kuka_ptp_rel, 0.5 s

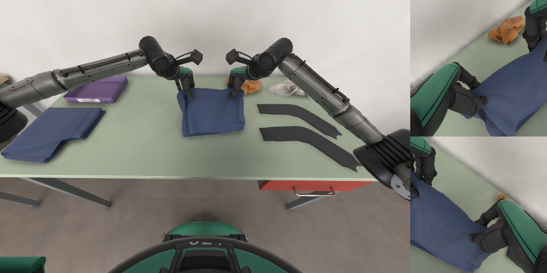R joints 64 38 -50 98 51 -72 41, 592 -100 970, 0 21 -98, 98 17 3, 3, tips 17 31 124, 21 49 125, 7 51 124, -12 44 120, -27 78 110. L joints 91 39 -85 94 62 -58 55, 596 54 968, -1 -20 -98, -98 18 -3, 4, tips 17 -32 124, 22 -51 126, 7 -51 124, -12 -46 121, -27 -49 109. Torso joints 253. Base. Head 0 46. Camera 129 0 1298, 61 0 -79, 0 -100 0

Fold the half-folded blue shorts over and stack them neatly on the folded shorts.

R: PTP_REL {A1 0.01, A2 0.10, A3 0.06, A4 0.32, A5 0.02, A6 -0.19, A7 0.17}
R: GRIP(0.0)
L: GRIP(0.0)
